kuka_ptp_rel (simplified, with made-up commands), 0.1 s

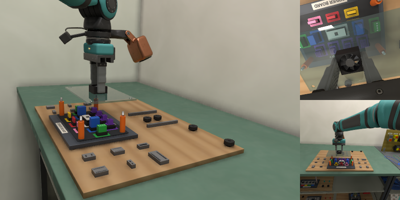R joints -50 -1 105 -1 76 32, 435 443 122, 1 -1 -100, -32 95 -1, 39. Camera 411 -262 256, 24 94 -23, 97 -23 5

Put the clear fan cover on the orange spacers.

PTP_REL {A1 0.04, A2 -0.46, A3 0.78, A4 0.00, A5 -0.30, A6 -0.04}
GRIP(27.6)
